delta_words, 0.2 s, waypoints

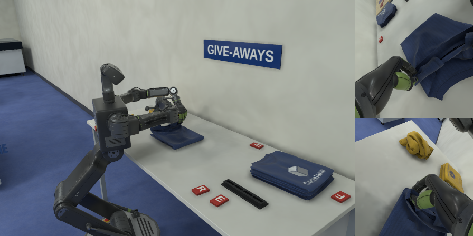R -189 751 1920, 5 100 -6, -57 8 81, 0, tips 17 45 121, 21 60 126, 5 59 125, -13 54 122, -27 55 109. L -15 751 2034, -8 99 11, -57 -13 81, 0, tips 16 -45 122, 22 -61 126, 5 -57 125, -13 -51 122, -28 -53 109. Base. Camera 828, -1 34 94, 100 3 0

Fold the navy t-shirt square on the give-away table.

R left 3 down 6 away 6 tipaway 1t504534478i499473488m500488495r500500499l500500500 L left 5 down 6 away 5 tipaway 0t505464477i498528487m500514494r500500500l500500500 B500500500
